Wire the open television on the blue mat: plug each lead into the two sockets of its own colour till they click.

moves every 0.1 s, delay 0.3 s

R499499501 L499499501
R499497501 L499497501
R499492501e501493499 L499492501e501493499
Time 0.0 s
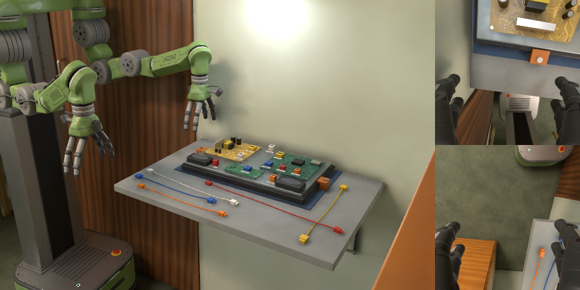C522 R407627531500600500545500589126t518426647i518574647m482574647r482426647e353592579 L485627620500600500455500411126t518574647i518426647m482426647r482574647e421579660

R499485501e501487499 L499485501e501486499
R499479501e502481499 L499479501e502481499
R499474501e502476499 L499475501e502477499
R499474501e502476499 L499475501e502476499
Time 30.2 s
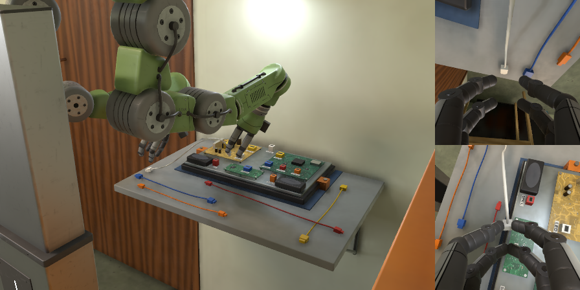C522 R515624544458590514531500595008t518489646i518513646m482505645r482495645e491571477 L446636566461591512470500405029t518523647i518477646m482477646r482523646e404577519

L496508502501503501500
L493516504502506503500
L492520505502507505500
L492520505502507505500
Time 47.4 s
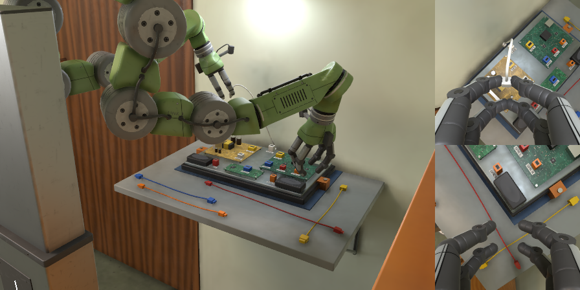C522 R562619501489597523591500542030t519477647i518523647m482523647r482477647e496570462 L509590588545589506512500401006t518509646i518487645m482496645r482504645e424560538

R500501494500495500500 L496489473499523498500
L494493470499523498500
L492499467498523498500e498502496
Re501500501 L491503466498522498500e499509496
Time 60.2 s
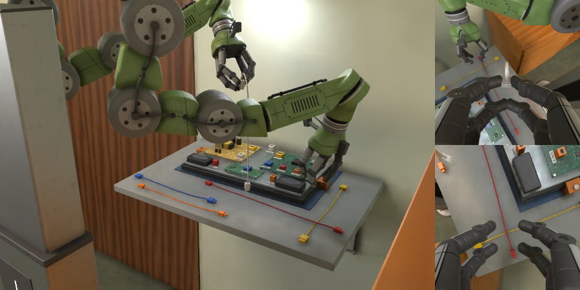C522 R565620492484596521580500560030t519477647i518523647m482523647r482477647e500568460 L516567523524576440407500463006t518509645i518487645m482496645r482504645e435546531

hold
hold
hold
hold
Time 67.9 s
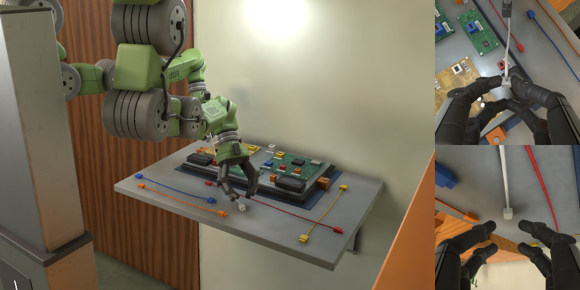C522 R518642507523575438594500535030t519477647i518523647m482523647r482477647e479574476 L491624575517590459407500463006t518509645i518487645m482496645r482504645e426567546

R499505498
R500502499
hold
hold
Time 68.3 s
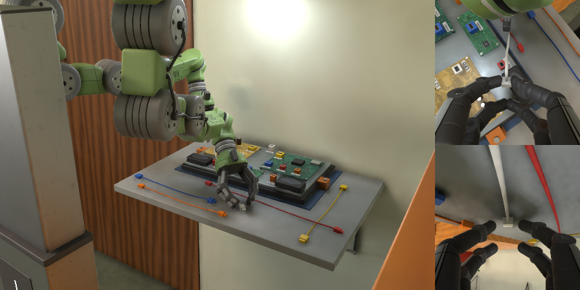C522 R519647507526566430594500535030t519477647i518523647m482523647r482477647e480575482 L491624575517590459407501463006t518509645i518487645m482496645r482504645e426567546

hold
hold
Ri500499499
hold
R500500498
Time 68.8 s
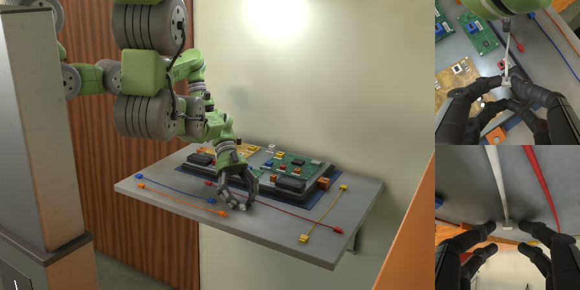C522 R519647507526567430594500535029t519477647i518522647m482523647r482477647e480576482 L491624575517590459407501463006t518509645i518487645m482496645r482504645e426567546

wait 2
Ri500501501
hold
Rt500505500i500496500m500494500r500505500
R500499500500501500500i500495500
Rt500505500i500495500m500494500r500505500
R499499500t500505500i500495500m500494500r500506500
R499499499500500500500t500505500i500495500m500494500r500505500
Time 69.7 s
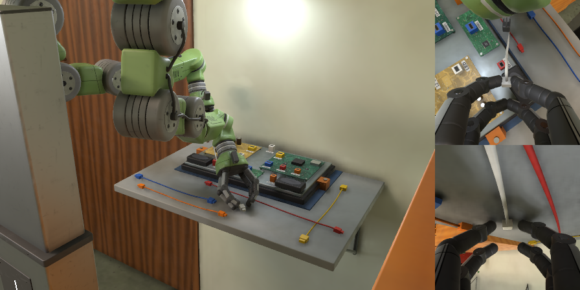C522 R519647506526567430594500535028t519478647i518522647m482522647r482478647e480576482 L491624575517590459407501463006t518509645i518487645m482496645r482504645e426567546

R499499499t500505500i500495500m500494500r500506500
Rt500505500i500495500m500494500r500506500
Rt499500500i500499500m500494500r500506500
Rt500499500m500494500r500506500
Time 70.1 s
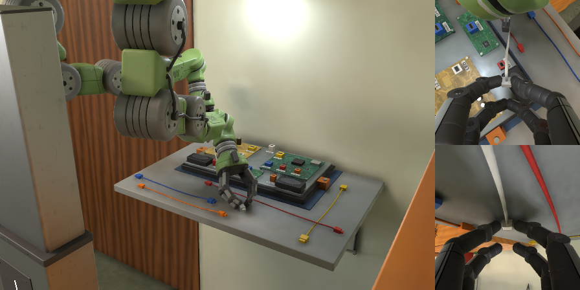C522 R519647507526567430594500534014t519485647i518516647m482514647r482485647e480576482 L491624575517590459407500463006t518509645i518487645m482496645r482504645e426567546

Ri500500499r500506499
Rt500519491i500474487m500477486r500523487
Rt500535479i500454468m500458465r500542466
Rt500543466i500446448m500449444r500550446
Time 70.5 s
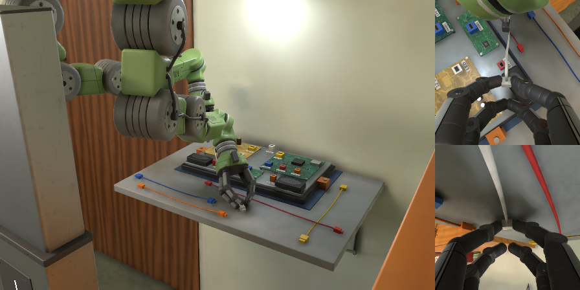C522 R519647507526567430594500534013t518486647i518515647m482507647r482492647e480576483 L491624575517590459407501463006t518509645i518487645m482496645r482504645e426567546

Rm500451446
Rt500541467m500451447r500549448
R500494500503501501500t500540468i500446448r500548449 L499499500500498500500
R501483502508503503500t500540469 L499499502500494500500
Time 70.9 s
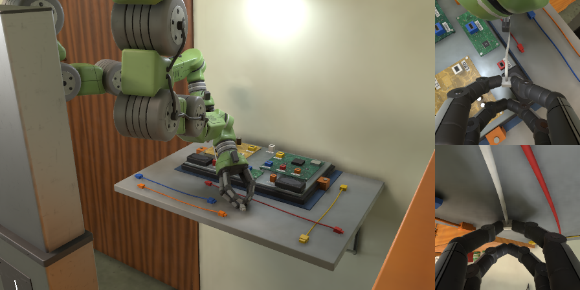C522 R519647507526567430594500534007t518489646i518512646m482504645r482495645e480576483 L491624575517590459407500463006t518509645i518487645m482496645r482504645e426567546

R503472505514505505500 L500499504500489500500
R505466508520506507500 L500499506500485500500
R507465513523508507500 L499499507500481500500
R509468518524509506500 L499499508500478500500
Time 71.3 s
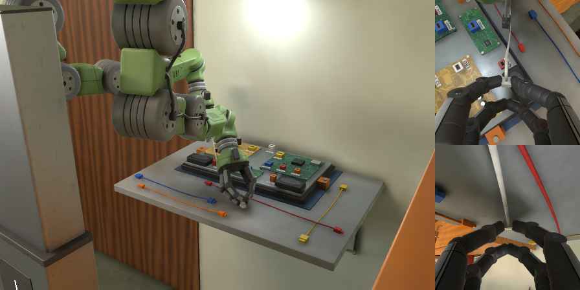C522 R519644507523571433595500533006t518490645i518513646m482504645r482496645e480574480 L492624576518590460409500459006t518509645i518487645m482496645r482504645e425568546

R510472522523510505500 L500498508500477500500
R510476526522511504500e503494498 L500498508500475500500e489518491
R511480530519511503500 L500498507501474500500e489519489
R511484532516511501500 L501498506501474500500
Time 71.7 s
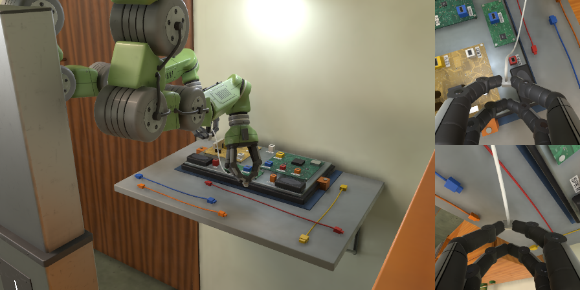C522 R522631514509591459598500522006t518490645i518513646m482504645r482496645e480567472 L492624579528590466423500436006t518509645i518487645m482496645r482504645e422569544

R510488533512512500500 L501497506500474500500
R510490534509512500500 L501497505500473500500
R510492535507511500500 L502498505500473500500
R510495536505511499500 L502499504500474500500
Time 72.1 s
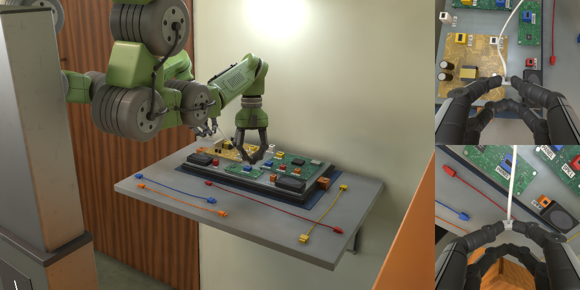C522 R526622527501599485600500506006t518490645i518513646m482504645r482496645e483565472 L493623583538590479452500412006t518509645i518487645m482496645r482504645e417575539

R510498536504511499500 L503498504501474500500
R510500536504511499500 L503499504501473500500
R510501535504511499500 L504499503500473500500
R509503535505511498500 L504500503500474500500
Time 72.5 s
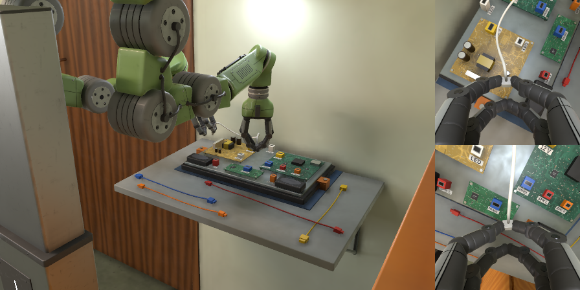C522 R531619543499600495599500488006t518490645i518513646m482504645r482496645e489562481 L494623586543590495490499400006t518509645i518487645m482496645r482504645e413577534

R509506534508512497500 L504501503501474500500
R509509533510512496500 L504502503501473500500
R508512532512511494500 L505503503500473500500
R507515531515511493500 L506505503500473499500
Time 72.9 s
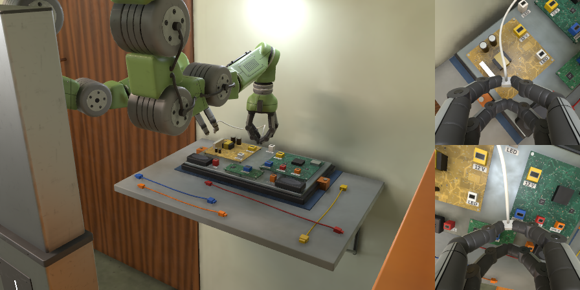C522 R536620559500600501596501472006t518490645i518513646m482504645r482496645e495559493 L496623588541590513530500405006t518509645i518487645m482496645r482504645e412578530

R505517526517510492500e497511498 L505507503501475500500e511503500
R504518520516509491500 L504508502500479500500
R502515514514507491500 L504507501500484500500
R500512508511505492500 L502507500500488500500
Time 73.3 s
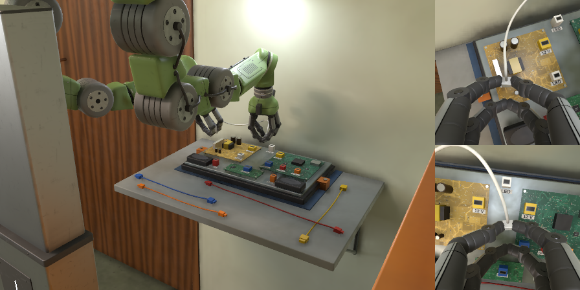C522 R540625574508598517590500456006t518490645i518513646m482504645r482496645e496563497 L498624591533590528565500424006t518509645i518487645m482496645r482504645e415577528

R499508504508503495500t501539470i500446447 L500505499501493500500
hold
L499500500500499500500
R499500499500500499500 Lt500460469i500554448
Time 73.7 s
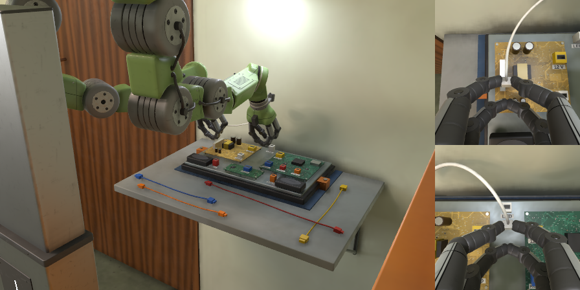C522 R543631582522592534584500446006t518490645i518513646m482504645r482496645e492568492 L500628592525590535582500443006t518509645i518487645m482496645r482504645e419578528

hold
L499499499
hold
R502500503501500500500
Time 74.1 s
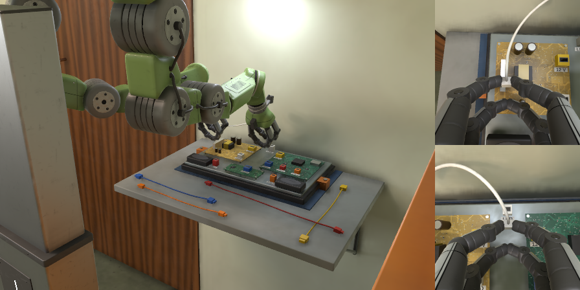C522 R543632582524590537584500445006t519490645i518513646m482504645r482496645e491570491 L500629592524590537584500445006t518509645i518487645m482496645r482504645e419578528

R506502510502500499500
R508503513503501498500
R506505512503501497500
R504505508503500498500
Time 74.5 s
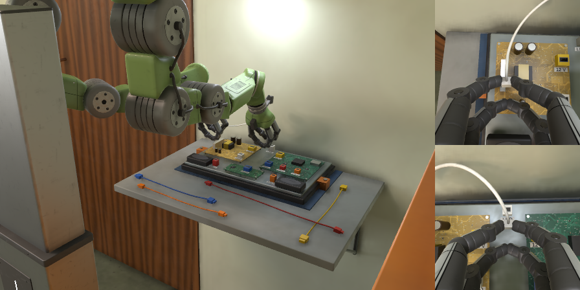C522 R543632583524590537584500445006t520490645i518513646m482504645r482496645e491570491 L500629592524590537584500445006t518509645i518487645m482496645r482504645e419578528

R502506505
R501506502
R500506499
R501504498
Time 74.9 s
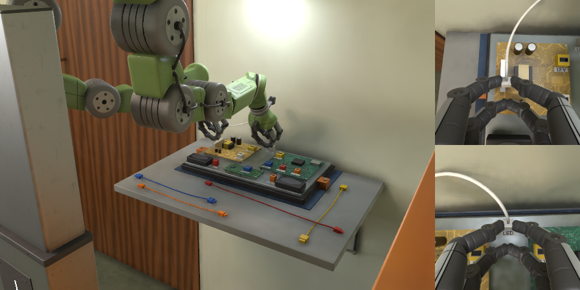C522 R546634588527588540583500445006t520490645i518513646m482504645r482496645e493570495 L500629592524590537584500445006t518509645i518487645m482496645r482504645e419578528

R503503497
Rt498539471
R499502499
R496502501
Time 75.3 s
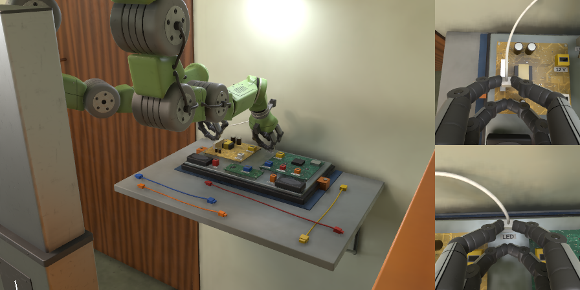C522 R547637589527587541583500445006t520490645i518512646m482504645r482496645e493571496 L500629592524590537584500445006t518509645i518487645m482496645r482504645e419578528

R494502502
R495503500499500501500
R497504496497500502500
R498504495493500504500
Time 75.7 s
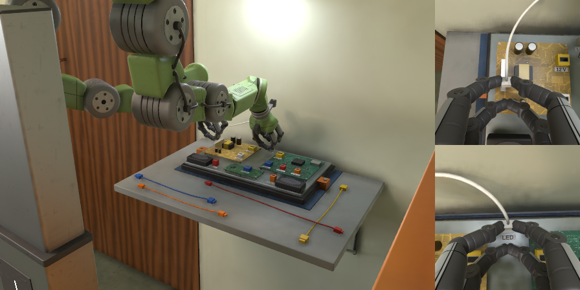C522 R547637589527587541583500445006t518490645i518513646m482504645r482496645e494571496 L500629592524590537584500445006t518509645i518487645m482496645r482504645e419578528

R498505495490500506500
R498506495489500507500
R498507495489500507500e512489520 Le501499501
R499507496492500506500e510495516 Le501498501
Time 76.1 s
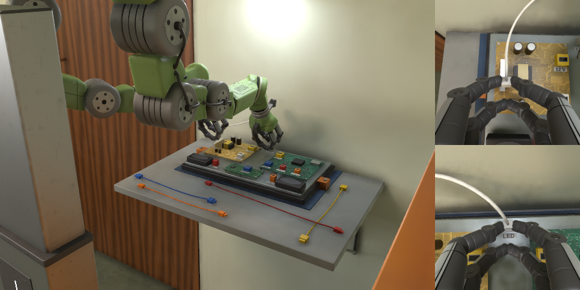C522 R546637589525589538583500444006t518490645i518512646m482504645r482496645e494569498 L500629592524590537584500445006t518509645i518487645m482496645r482504645e419578528

R499507496
R498510496
R498511496
R498512496
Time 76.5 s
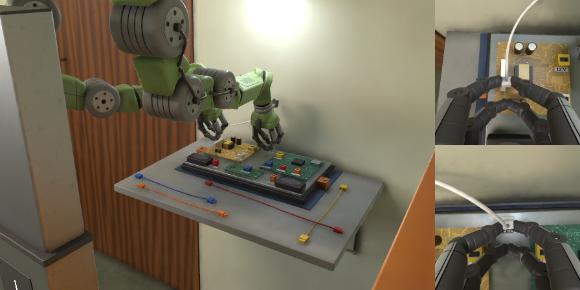C522 R546637588518595527583500444006t517490645i518512645m482504645r482496645e499565504 L500629592524590537584500445006t518509645i518487645m482496645r482504645e419578528

R498513496
R498513496
R498513496t501540468i500446450
hold
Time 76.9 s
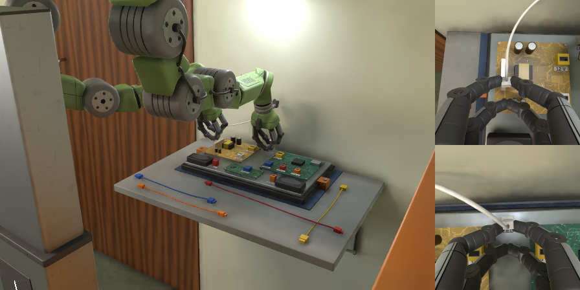C522 R546638588517595527583500444006t518490645i518512645m482504645r482496645e499565505 L499628592524590537584500445006t518509645i518487645m482496645r482504645e419577528

hold
hold
hold
R499506497
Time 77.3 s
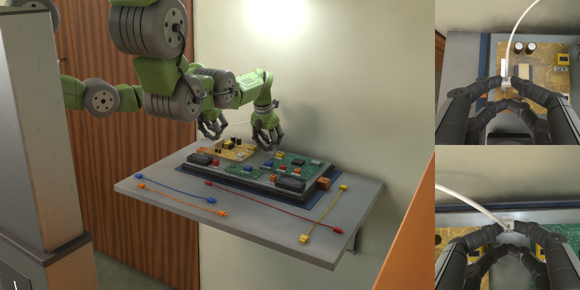C522 R546638588518595527583501444006t518491644i518513645m482504645r482496645e499565505 L499628592524590537584500445006t518509645i518487645m482496645r482504645e419577528

R499502498
R501502500
R501502501498500501500
R500504499
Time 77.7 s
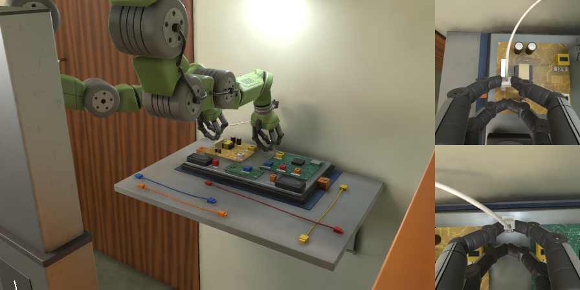C522 R546638588517595527583500444006t519491644i518514645m482504645r482496645e499565505 L500629592524590537584500445006t518509645i518487645m482496645r482504645e419577528

R500505499
R500507498
R499510497
R498513496
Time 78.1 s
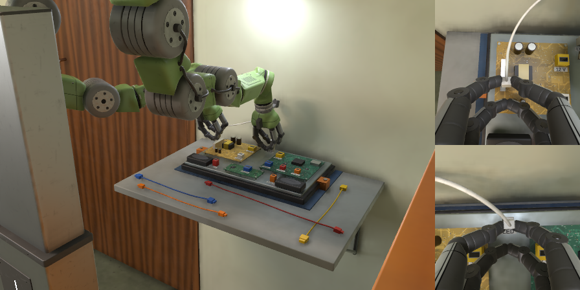C522 R546638588517595525583500445006t518491644i518514645m482504645r482496645e499564506 L500628592524590537584500445006t518509645i518487645m482496645r482504645e419577528

R498516495t500538470
R498517495
R498518495
hold
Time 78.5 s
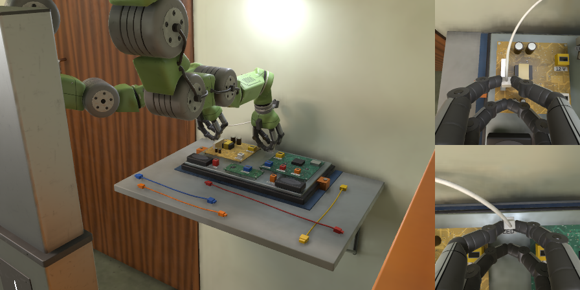C522 R546638588517595526583500445006t519492643i518514645m482504645r482496645e499564506 L499628592524590537584500445006t518509645i518487645m482496645r482504645e419577528

hold
R499516494t500536473i500443449
hold
R499515494t500529481i500452466m500458464r500541465
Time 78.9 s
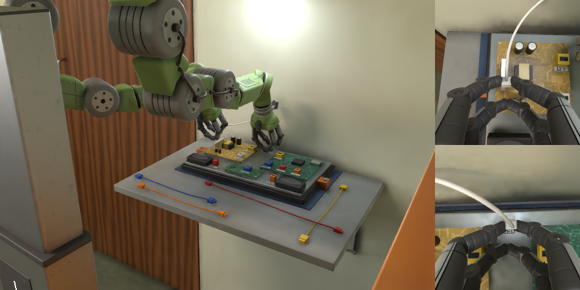C522 R546639588518595527583500445006t519493642i518515645m482504645r482496645e499565505 L499628592524590537584500445006t518509645i518487645m482496645r482504645e419577529

R499509496t500511495i500480492m500483491r500517491
R500503497t499500500i500500501m500500501r500500501
R500502497t500499500i500501500m500501500r500499500
R500500496t500499499m500501499r500499499 L501500498
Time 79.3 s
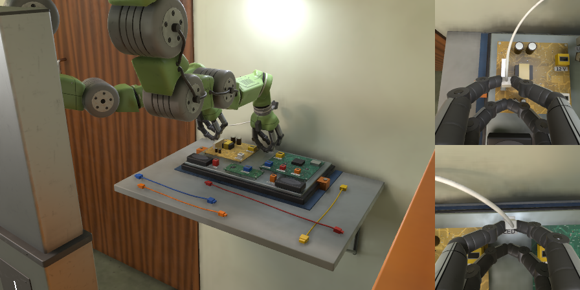C522 R546639588518595527583500445006t519493643i518515646m482504645r482495645e499565505 L499628592524590537584500445006t518509645i518487645m482496645r482504645e419577529

R500489492t500499499i500501499m500501499r500499499 L503499491
R500475485t500495500i500505500m500506500r500494500 L507499483
R505464474t499489502i500508501m500514501r500487501 L515497472500500499500
R512461466t499488503i500505501m500514501r500487501 L521496463
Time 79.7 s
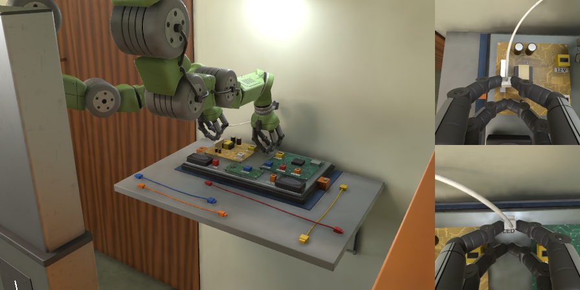C522 R546639588516596525583500445012t519489644i518517646m482507646r482493646e499564505 L500629592524590536584500445006t518509645i518487645m482496645r482504645e419577528

R519464460t500493502i500502500 L524497459
R524470459t500499501r500495500 L524500461500501500500
R523476463r500498500 L519504470
R519480469e505499485 L513507479e506498497
